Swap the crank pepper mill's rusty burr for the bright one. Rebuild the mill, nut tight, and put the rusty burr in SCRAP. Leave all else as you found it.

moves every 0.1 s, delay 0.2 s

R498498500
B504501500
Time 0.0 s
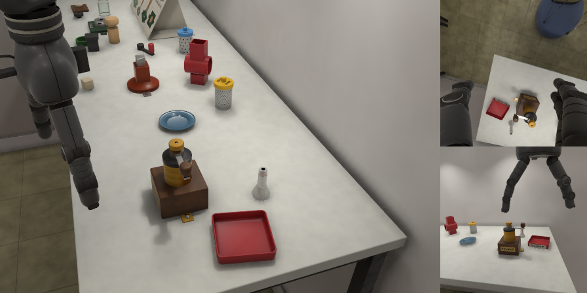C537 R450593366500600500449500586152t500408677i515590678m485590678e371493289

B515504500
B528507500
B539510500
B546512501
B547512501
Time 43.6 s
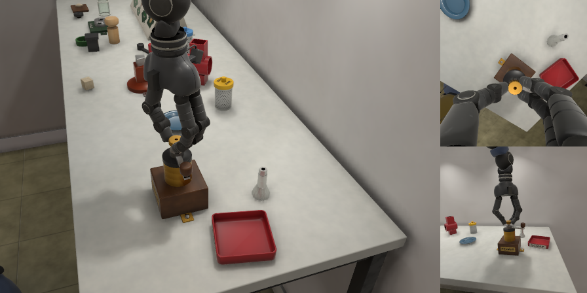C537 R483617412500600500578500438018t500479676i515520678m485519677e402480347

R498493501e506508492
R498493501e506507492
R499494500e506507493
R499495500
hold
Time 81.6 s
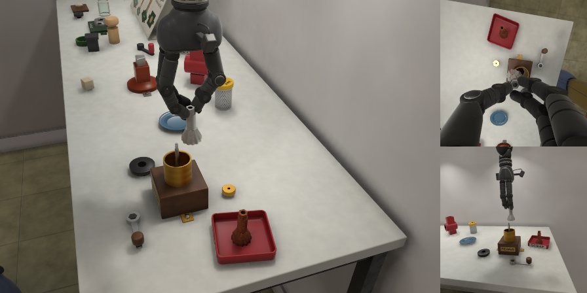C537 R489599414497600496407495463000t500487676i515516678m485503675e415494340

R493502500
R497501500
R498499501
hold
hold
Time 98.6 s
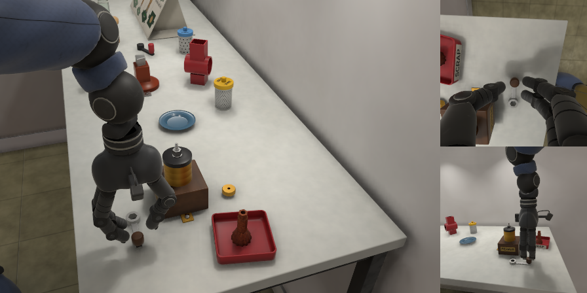C537 R467642379500600500405500470031t500472676i515526678m485526678e404516298

R499508500
R499510500
R499509500
R499509501
R499509501
hold
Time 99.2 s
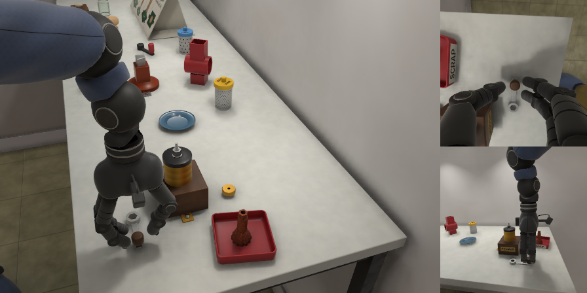C537 R467646379500600500404500470031t500472676i515526678m485526678e406518298

R499500500
hold
hold
Rt500504500i500496500m500495500
hold
Rt500504500i500496500m500495500
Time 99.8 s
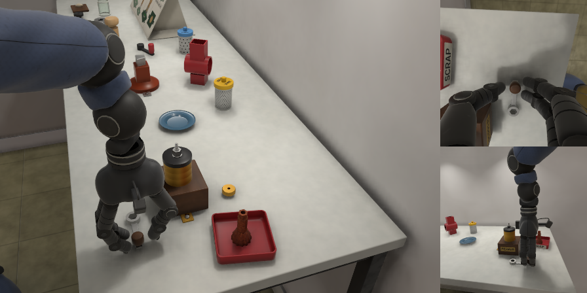C537 R467649379500600500405500470031t500472676i515526678m485526678e407519298

Rt500504500i500496500m500495500
Rt500504500i500496500m500495500
Rt500504500i500496500m500495500
Rt500504500i500496500m500495500
Rt500504500i500496500m500495500
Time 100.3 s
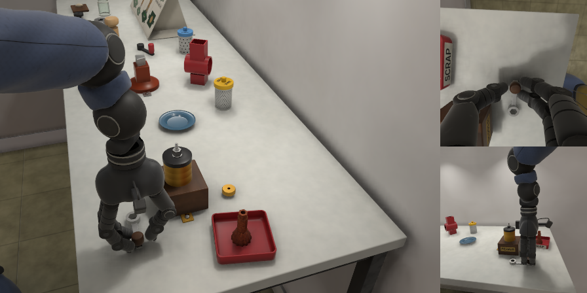C537 R467649379500600500405500470018t500479676i515520678m485519678e407519298

Rt500499500i500496500m500499500
Ri500495500m500500499
Rt500502499i500499500m500498499
Rt500509497i500498498m500494498
Rt500513496i500495497m500491497
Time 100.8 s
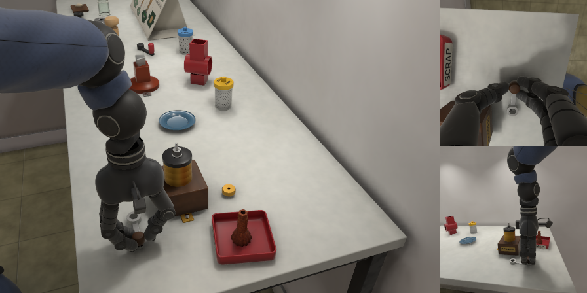C537 R467649379500600500405500470014t500479677i515515678m485516678e407519298

Ri500494497m500491497
Ri500493498
Rm500490497
hold
Ri500492497m500490496
Rt500510496
R499492500t500511496m500489496
R499481501
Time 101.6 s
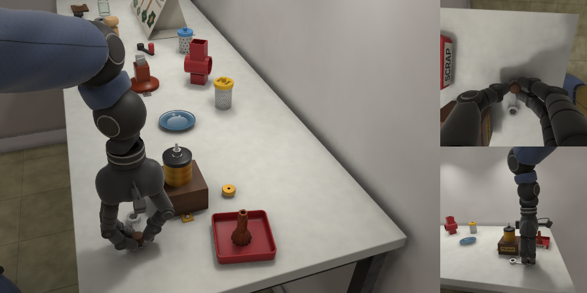C537 R467649379500600500405500470010t500483676i515515678m485515678e407519298

R501467503501501500500i500492497
R504456506501502501500t500512495
R510451509501503501500
R515451513501503502500t500513495i500491497m500488496
R520455517502503502500i500490496m500487495
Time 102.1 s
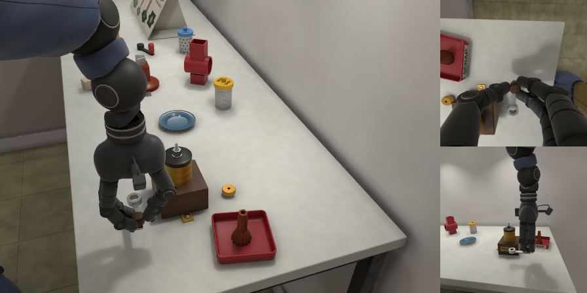C537 R468634381499600501404500472010t500483676i515515678m485515678e403514299

R524459520502503501500
R524467520502503501500
R523474519
R519484516501502500500
R515490513
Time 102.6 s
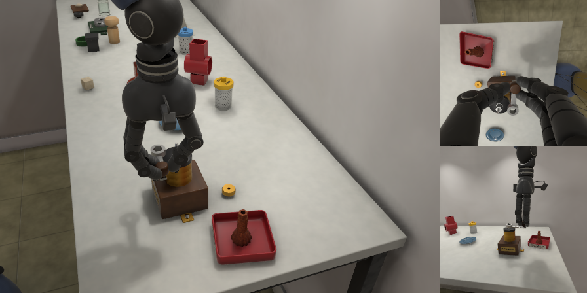C537 R481614390497600505403498478009t500483676i515515677m485515678e403502311

R509496509501501500500
R505499505
R502501503
hold
hold
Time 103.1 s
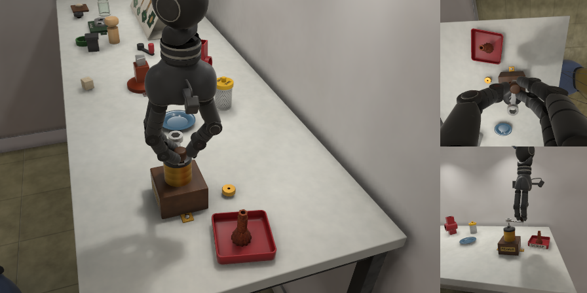C537 R488611395496600506402497479009t500483676i515515677m485515678e407499319

hold
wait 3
R498498499
hold
hold
hold
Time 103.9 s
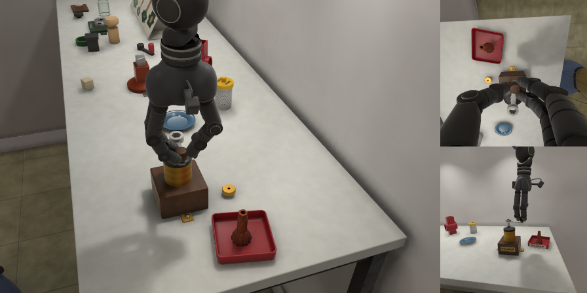C537 R488612395497600506402498479009t500483676i515515677m485515678e408500319

R499500500501500500500
R499503500503500500500
R498506499
R498509498
R499509499
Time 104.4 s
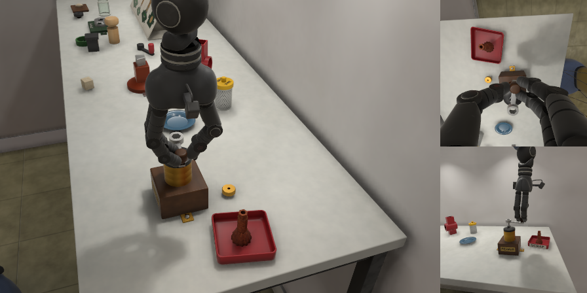C537 R488613395497600508402498479009t500483676i515515677m485515678e407501317

R499507500
R499505500
R498503500
R498501501
R498500502
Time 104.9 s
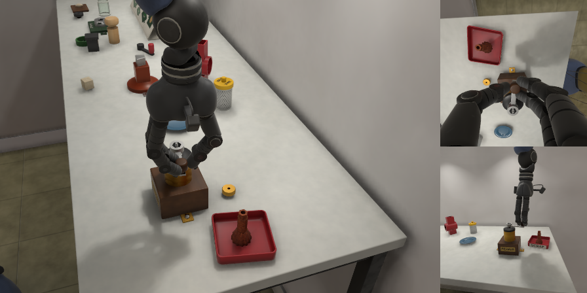C537 R488618394497600508402498479009t500483676i515515677m485515678e409504315

hold
R498499502i500491497m500486494
R498499502
R498499502
R498500501
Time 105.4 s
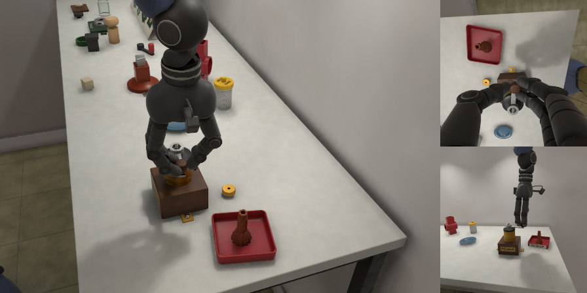C537 R487618395497600508402498479009t500483676i515515677m485514678e409504316

hold
R499501501
R499502501
hold
hold
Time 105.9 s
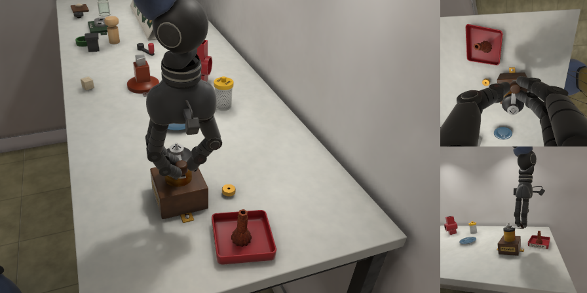C537 R488619395497600508402498479009t500483676i515515677m485514678e410504316

hold
Rt500507497i500496498m500493497
Rt500501500i500499500m500499500
Rt500498500i500501500m500501500
Rt500497500i500503500m500503500
Rt500497500i500504500m500504500
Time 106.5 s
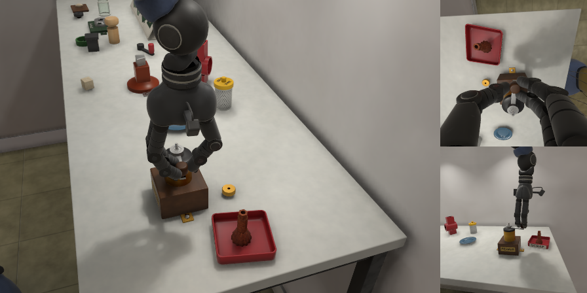C537 R488620395497600508402498479011t500482676i515515678m485515678e410504316

Rt500493500i500509500m500510500
Rt500493500i500511500m500510500
Ri500507501m500507500
hold
hold
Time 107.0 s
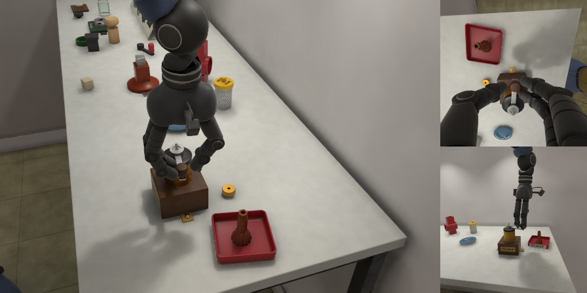C537 R487620395497600508402498479027t500474677i515524678m485524678e410505316

Ri500499500
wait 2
R498486500500499500500t500498500i500502500m500502500
R500474502500497500500
R511473513499487500500t500498500e504484526
R522482524498476499500e514482547
R528502530497469498500e525494549
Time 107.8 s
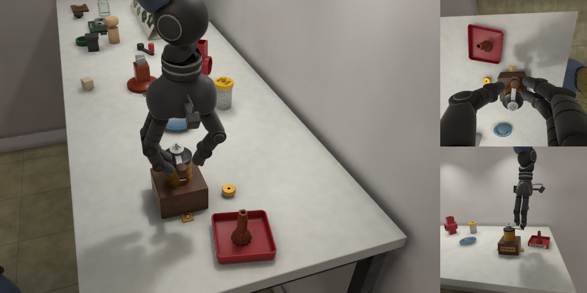C537 R488615395496600509403498477034t500471677i515528679m485528679e408502316

R527518528498467498500e531510539
R523528523499466498500e533522527
R520531519499466497500e529523522
R516534517500465496500e527525516
R513536516500466497500e524523515
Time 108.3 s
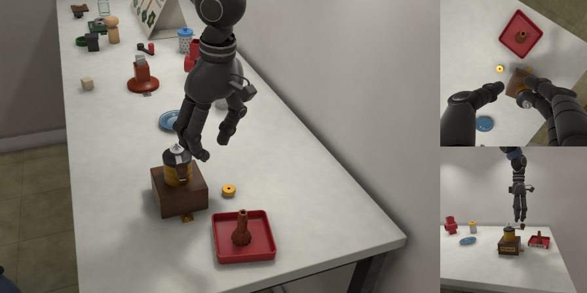C537 R501618408495600502428498430036t500470677i515529679m485529679e420501338

R510537512500470497500e519519513
R507535509500475497500e517521507
R503528504501482498500e515524497
R501521501501488498500e511520494
R499513501501493498500
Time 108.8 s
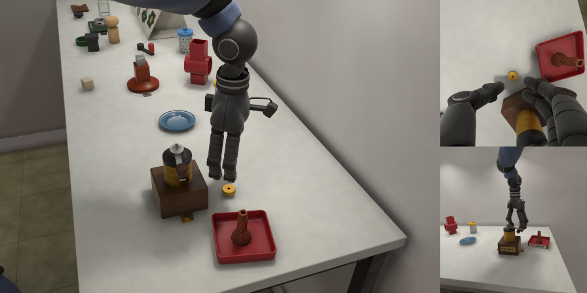C537 R509637416498600499478499402036t500470677i515529679m485529679e432511347

R498508501500496499500
hold
R499500500500499500500
hold
hold
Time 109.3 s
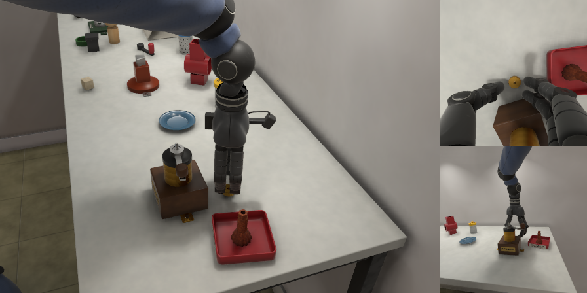C537 R510645416500600500492500400036t500470677i515529679m485529679e434515346

hold
hold
R499504501
R499510500
R499513500
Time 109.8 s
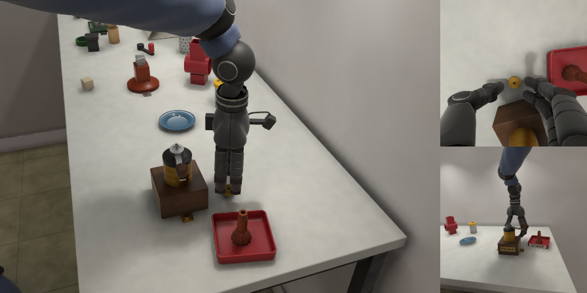C537 R510645416500600500492500400036t500470677i515529679m485529679e434515345

R499512500
hold
R498500500
hold
hold
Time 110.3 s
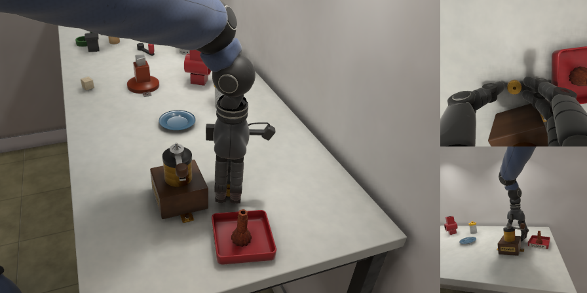C537 R510651416500600500492500400036t500470677i515529679m485529679e436518346

Rt500504500i500495500m500495500
Rt500505500i500494500m500494500
Rt500505500i500494500m500494500
Rt500505500i500494500m500494500
Rt500503499i500497499m500497499
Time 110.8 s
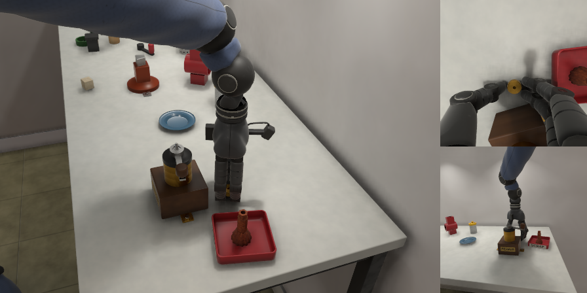C537 R510651416500600500492500400028t500474677i515524679m485524679e436518346

Rt500509497i500492497m500492497
Rt500511496i500491497m500492497
Rt500509497
hold
hold
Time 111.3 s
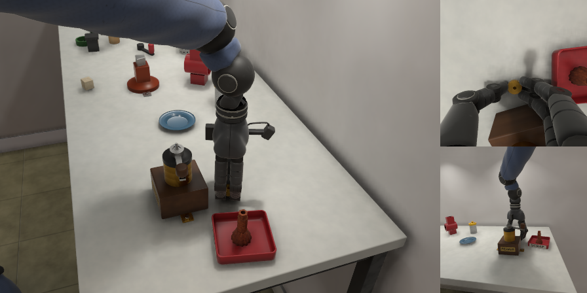C537 R510651416500600500492500400019t500478676i515520678m485520677e436518346

R499486500i500493498
R498472500m500494499
R495456500m500494498e489485495
R490448499
R484446498500500500500
R479449497t500510497i500491497m500493498
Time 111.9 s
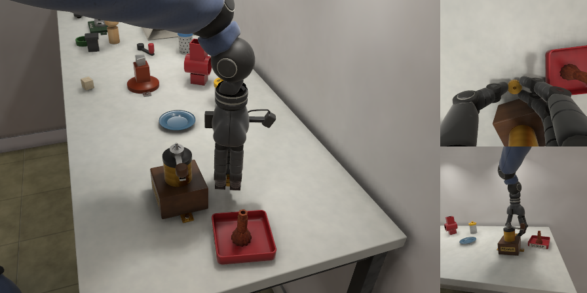C537 R509641416500600500492500400019t500478676i515520678m485519678e433513344

R471453496
R465459495m500492498e480485482
R464469495
R466480495
R471491496t500508497i500492497m500494497
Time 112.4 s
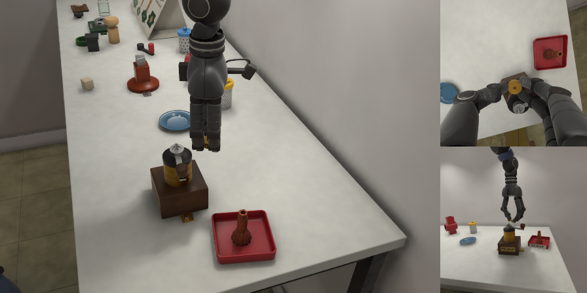C537 R497616414501600501492501400019t500478676i515520678m485519678e420501336

R478497497i500493498m500494498
R486502499t500506498i500494498m500496498
R491503500i500495498
R496502500m500496499
R498500500
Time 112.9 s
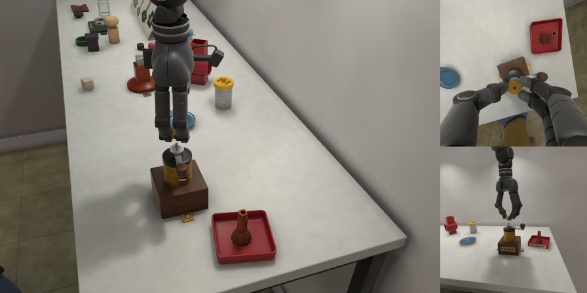C537 R484611412501600500492500400019t500478676i515520678m485519678e414499329

Ri500494498m500495499
hold
hold
R498499500m500495498
R498501500
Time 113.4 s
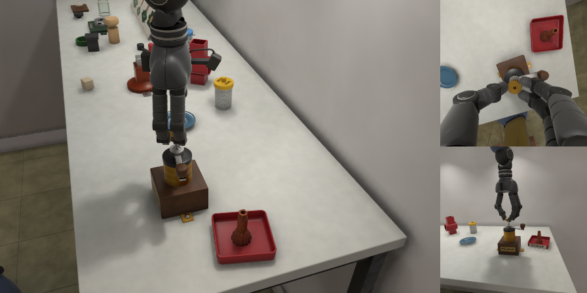C537 R483613412500600500492500400020t500478676i515520678m485520678e414499329

R499503501
R499504501
R498504501
R498503500
R498503500
